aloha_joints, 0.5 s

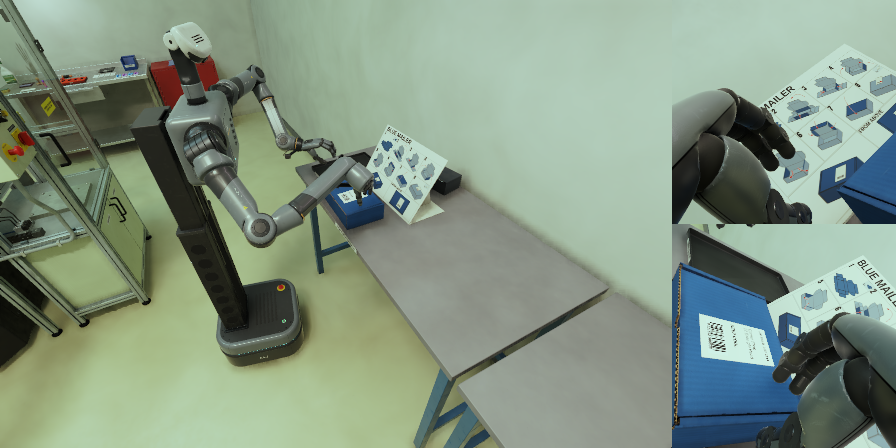R joints 22 47 -18 106 81 -68 -37, 570 -175 1044, 8 16 -98, 38 91 18, 40, tips 17 19 124, 26 75 125, 6 76 124, -15 76 121. L joints 69 81 -120 124 -54 -58 141, 507 163 1052, 64 -19 -75, -72 21 -66, 40, tips 17 -19 123, 26 -75 124, 6 -75 125, -15 -75 121. Torso joints 794. Base. Camera 304 -1125 1737, 13 76 -64, 98 -21 -5
[1.206, 1.414, -2.103, 2.162, -0.948, -1.020, 2.461, 0.42, 0.017, -0.019, 0.123, 0.026, -0.075, 0.124, 0.006, -0.075, 0.125, -0.015, -0.075, 0.121, 0.379, 0.813, -0.309, 1.845, 1.410, -1.183, -0.649, 0.42, 0.017, 0.019, 0.124, 0.026, 0.075, 0.125, 0.006, 0.076, 0.124, -0.015, 0.076, 0.121, 0.794, 0.000, 0.000, 0.000]

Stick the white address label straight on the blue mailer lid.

[1.205, 1.414, -2.103, 2.162, -0.949, -1.020, 2.462, 0.42, 0.017, -0.018, 0.123, 0.027, -0.075, 0.124, 0.006, -0.075, 0.125, -0.016, -0.076, 0.121, 0.332, 0.853, -0.180, 1.800, 1.499, -1.171, -0.688, 0.52, 0.016, 0.013, 0.124, 0.027, 0.079, 0.125, 0.006, 0.080, 0.124, -0.016, 0.081, 0.121, 0.794, 0.000, 0.000, 0.000]
